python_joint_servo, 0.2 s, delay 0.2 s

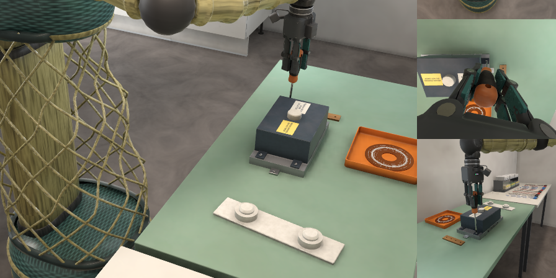R joints 84 19 86 92 -96 -84 91, 739 93 1010, 0 1 -100, 29 96 1, 30. Torso joints 805. Camera 1088 -1362 1701, -32 78 -54, 92 40 3
arm.servo_j([1.459, 0.333, 1.502, 1.611, -1.683, -1.460, 1.584])
arm.gripper.move(0.030)
torso.move(0.805)

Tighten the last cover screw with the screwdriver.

arm.servo_j([1.477, 0.325, 1.477, 1.604, -1.663, -1.444, 0.828])
arm.gripper.move(0.021)
